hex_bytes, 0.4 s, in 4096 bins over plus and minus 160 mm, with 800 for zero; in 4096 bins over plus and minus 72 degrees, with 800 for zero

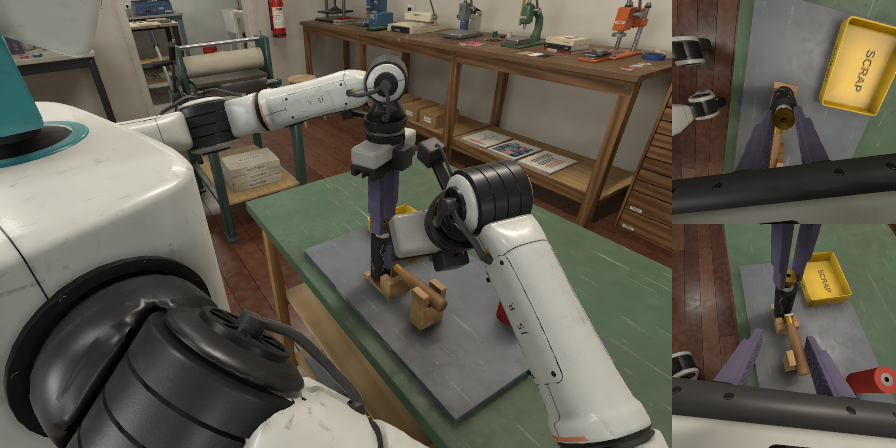R 101 378 487, -12 75 64, 98 0 19, 60. L 71 399 618, 0 100 0, 63 0 78, 29. Base. Camera 550, -2 54 84, 100 4 0

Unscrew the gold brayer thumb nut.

8008008008008008008778008008007FF80167CACE800800800
